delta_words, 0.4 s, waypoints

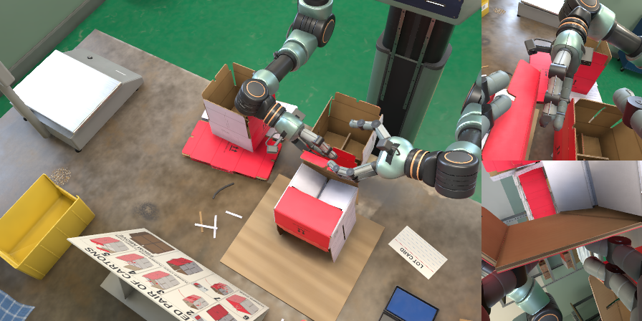R 104 928 554, 75 35 -55, -14 91 39, 38, tips 0 -28 145, 12 27 146, -12 27 147. L 134 836 523, -76 35 55, 49 -25 84, 90, tips 0 54 146, 12 -52 146, -12 -53 147. Base. Camera 1151, -10 85 51, 99 12 0

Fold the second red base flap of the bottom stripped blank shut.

R right 13 down 13 near 10 tipaway 2 cw 1 tipright 1 open 1t500500500i500500500m500500500 L down 1 away 10 cw 1 open 1t500500500i500500500m500500500
